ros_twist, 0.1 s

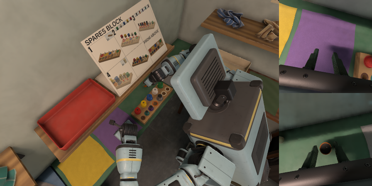R 633 -100 43, 55 -3 -83, -4 -100 0, 44. L 547 306 84, 50 -5 -86, -8 -100 1, 38. Base. Camera 235 456 969, 35 -41 -84, -82 -57 -6

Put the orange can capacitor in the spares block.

right_twist: {linear: {x: 0.002, y: 0.003, z: 0.005}, angular: {x: 0.00, y: 0.00, z: 0.00}}
right_gripper: {position: 0.018}
left_twist: {linear: {x: 0.000, y: 0.000, z: 0.000}, angular: {x: 0.00, y: 0.00, z: 0.00}}
left_gripper: {position: 0.038}
cmd_vel: {linear: {x: 0.000, y: 0.000}, angular: {z: 0.00}}
